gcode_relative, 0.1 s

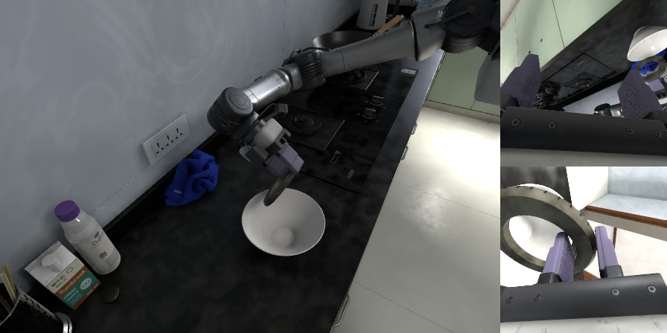R 498 -440 204, -7 79 -61, -8 61 79, 29. L 450 -16 266, -6 -45 -89, 63 -71 32, 94. Base. Camera 901 -256 630, -59 -42 -69, -54 84 -5

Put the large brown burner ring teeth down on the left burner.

T1 G91 G1 X-12.9 Y-2.2 Z0.7 A-3.9 B-0.3 C0.4 S0.9
